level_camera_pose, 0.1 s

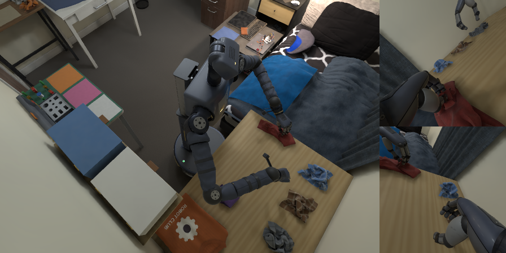R 471 1197 258, 0 100 0, 98 0 20, 45, tips 15 17 125, 21 77 126, 4 77 125, -13 78 122, -28 79 109. L 597 1285 573, 18 92 -36, -43 40 81, 0, tips 16 -45 121, 20 -61 126, 3 -57 125, -13 -53 122, -28 -54 109. Base. Camera 1310, -3 90 44, 100 3 0
R618799314500600500598500520045t500500500i500500500m500500500r500500500l500500500 L649821393518592464457540581000t500500500i500500500m500500500r500500500l500500500 B500500500

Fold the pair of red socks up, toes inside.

R618799314500600500598500520046t500499500i500501499 L649821394519592466456539581016t499515503i501496499m501491500r500487500l499488500
